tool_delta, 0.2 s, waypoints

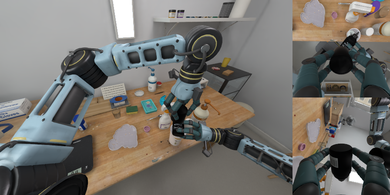R 148 399 261, -97 0 22, -7 -96 -28, 46, tips 18 -32 131, 19 31 131, -19 31 131, -19 -31 131. L 121 266 247, 0 100 0, 93 0 38, 32, tips 18 24 130, 19 -24 130, -19 -25 130, -19 25 131. Base. Head 23 39. Camera 619, 0 63 78, 100 0 0

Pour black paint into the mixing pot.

R505502506500500459485t500506500i500492499m500493499r500508499 L500500500500500500485t499477492i504537481m504538481r504462481 B500500500 E500500
